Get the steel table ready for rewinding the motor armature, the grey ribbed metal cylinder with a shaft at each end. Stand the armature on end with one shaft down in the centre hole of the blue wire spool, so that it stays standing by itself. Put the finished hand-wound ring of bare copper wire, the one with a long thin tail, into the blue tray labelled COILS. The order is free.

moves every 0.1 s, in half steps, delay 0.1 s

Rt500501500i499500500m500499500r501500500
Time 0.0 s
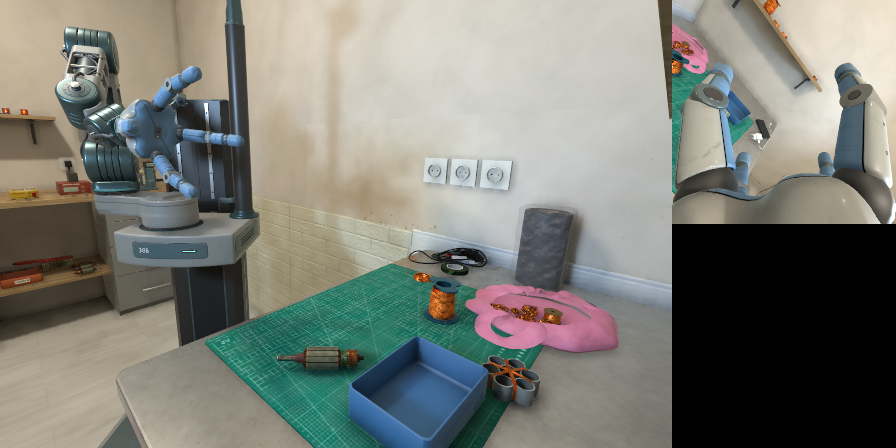C514 R439497391584507446446492416160t500407658i593500658m500593658r407500658e353448467

R508506498503500503500t500512500i488500500m500488500r512500500
R520516496507502508500
R534528494511504516500t500511499i489500499m500489499r511500499e507498508
R544538493515506523500t500511499i490500499m500490499r510500499e489494484
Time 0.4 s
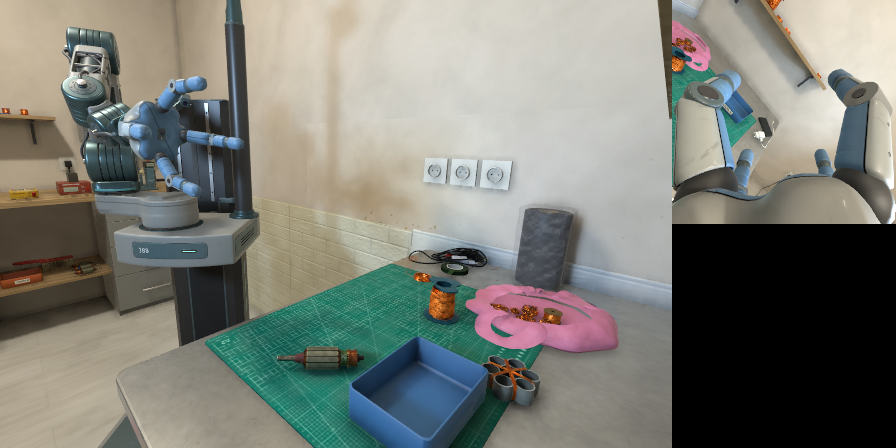C514 R442500391583512446446492416145t500418658i583500658m500583658r417500658e353448468

R549540490518508526500t500512500i489500500m500489500r511500500e473492445
R552540485518510526500t500512500i488500500m500488500r512500500e483494415
R554540484518512526500t500513500i488500500m500488500r512500500e516500414
R559544487519512528500t500512500i488500500m500488500r512500500e547502426
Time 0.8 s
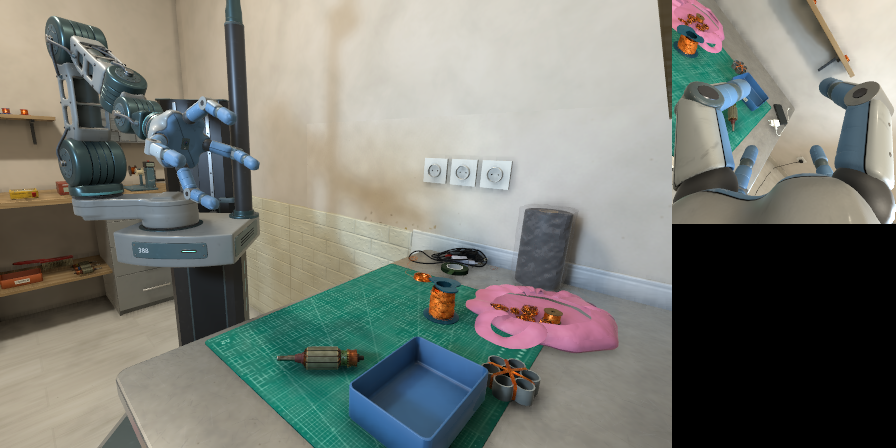C514 R452509388577533445444493418118t500433657i570500658m500570658r430500658e351447458

R561548486520512532500t500512500i488500500m500488500r512500500e566504433
R563550486522510531500t500512500i488500500m500488500r512500500e578504433
R563552486522510531500t500512500i488500500m500488500r512500500e586506437
R563550486521510529500t500505500i488500500m500488500r512500500e595508441
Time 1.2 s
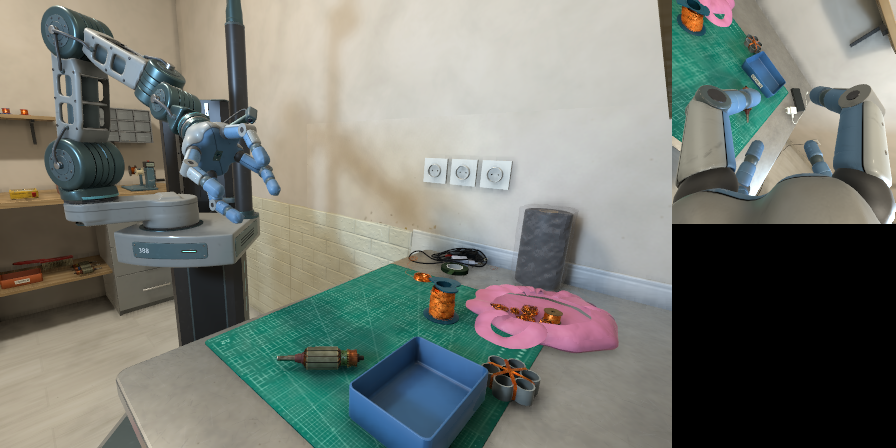C514 R464519386563556446440492421088t500449657i555500658m500555658r445500658e363447443

R563550488519510530500t500505500i495500500m500495500r505500500e601510445
R565550487519508530500i495500500m500495500r505500500
R564550485521508529500t500504499i494500499m500494499r506500499
R563550486521508529500t500510497i483500496m500483496r517500496
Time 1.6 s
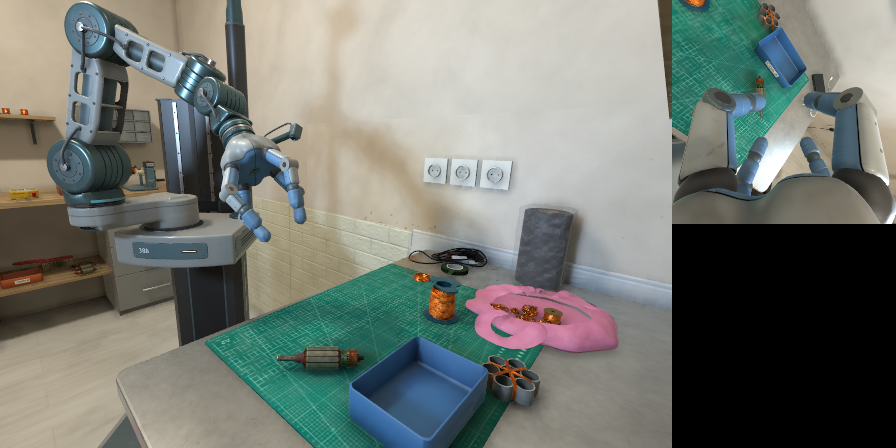C514 R477530383545575452436490424073t500455657i547500658m500547658r453500658e383450432

R563552486521510529500t500504500i495500499m500495499r505500499
R563552486519510530500t500497501i503500501m500503501r497500501
R562554484519508530500
R559566481519508530500
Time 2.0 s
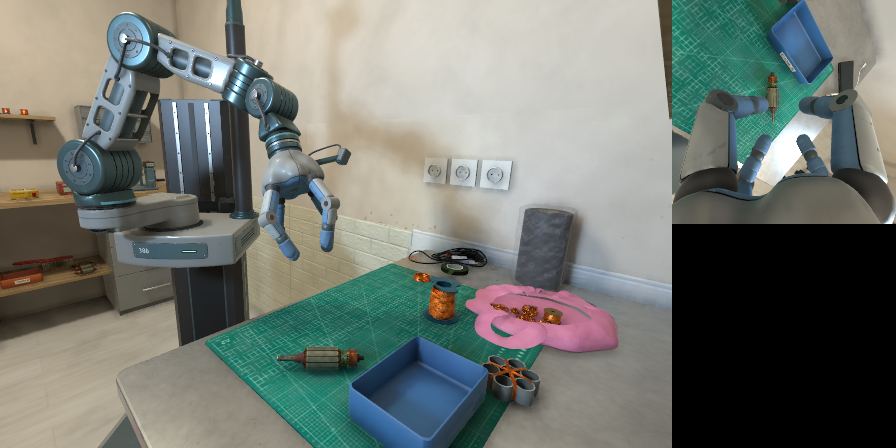C514 R489542380524589462434487426064t500458657i541500657m500541657r459500657e407456425

R554576478518508526500
R539582478514506519500
R523576479510504512500
R510556485
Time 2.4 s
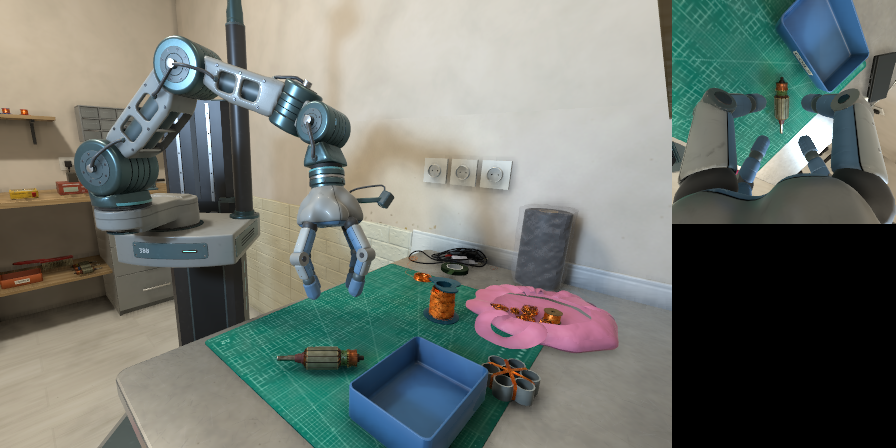C514 R499558376506596473432484428069t500456657i544500658m500544658r456500658e431467417

R503534491502500501500
R499514496500500500500
hold
R500500500
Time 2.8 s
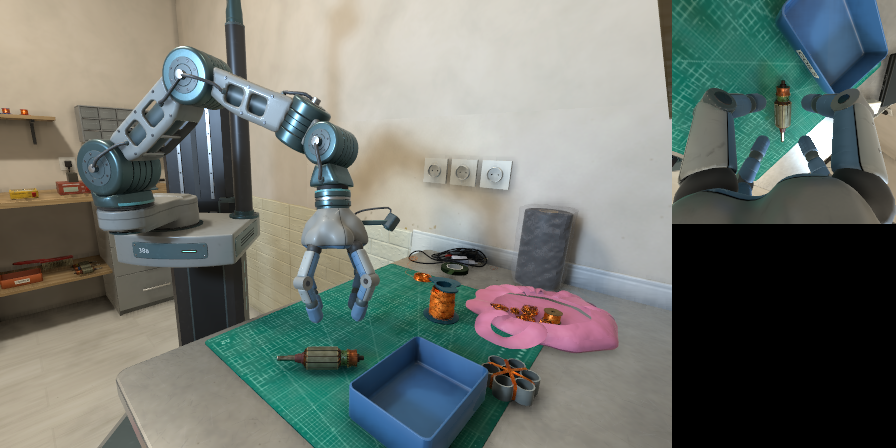C514 R500564374504597474432484428069t500456657i544500658m500544658r456500658e436472414

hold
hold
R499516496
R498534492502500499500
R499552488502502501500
